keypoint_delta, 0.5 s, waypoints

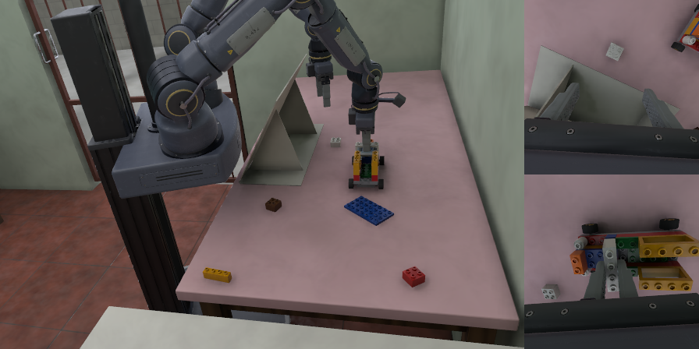R 218 585 1106, 4 99 14, -24 15 -96, 14. L 125 505 1304, 0 100 0, 9 0 -100, 86. Base. Camera 1417, -7 50 86, 99 14 0

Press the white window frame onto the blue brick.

R506501524488507452494497478 L500500500 B500500500
